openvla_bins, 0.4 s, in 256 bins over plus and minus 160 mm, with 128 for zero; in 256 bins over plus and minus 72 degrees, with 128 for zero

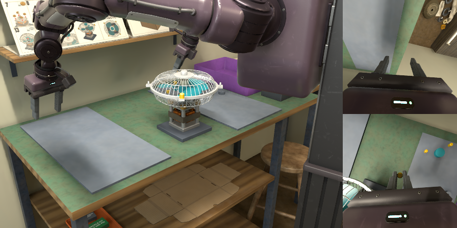R 19 -185 1425, -38 76 53, 43 -37 83, 15. L -359 -10 994, -22 80 56, -65 31 -69, 60. Base. Camera 589, -1 -91 -41

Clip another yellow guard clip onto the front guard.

97 102 61 128 111 120 0 128 128 128 128 128 128 139 128 128 128
